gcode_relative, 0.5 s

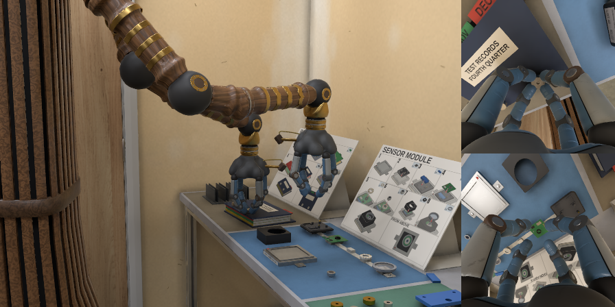R 719 -89 159, -1 1 -100, 92 39 0, 40, tips 0 -30 179, 30 0 179, 0 29 178, -30 0 179. L 543 109 52, 0 1 -100, 49 -87 0, 18, tips 0 19 178, 19 0 178, 0 -19 178, -19 0 178. Base. Camera 419 -1686 525, 3 99 -16, 100 -3 0

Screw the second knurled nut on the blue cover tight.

T1 G91 G1 X0.0 Y0.0 Z0.0 A0.0 B0.0 C0.0 S40.0
T2 G91 G1 X0.1 Y0.3 Z-0.1 A0.0 B0.0 C-52.0 S3.2
